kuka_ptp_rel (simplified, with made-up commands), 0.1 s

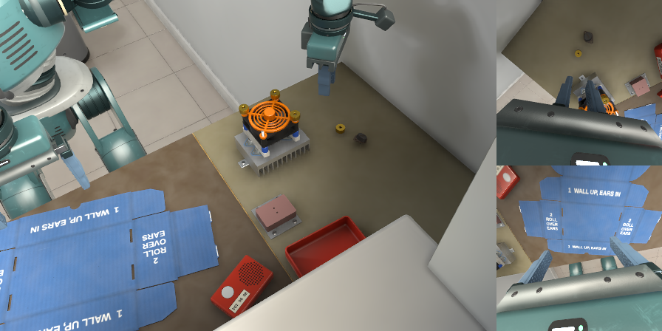R joints 102 12 -84 92 -78 98 -99, 417 13 988, 0 0 -100, 0 -100 0, 110. L joints 65 85 -56 92 89 -99 45, 392 522 916, 1 -1 -100, 63 -78 1, 26. Torso joints 309. Base. Camera 872 147 1459, -57 23 -79, 49 87 -10

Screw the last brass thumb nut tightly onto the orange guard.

L: PTP_REL {A1 -1.65, A2 -1.00, A3 -0.82, A4 -2.47, A5 -1.03, A6 2.43, A7 6.03}
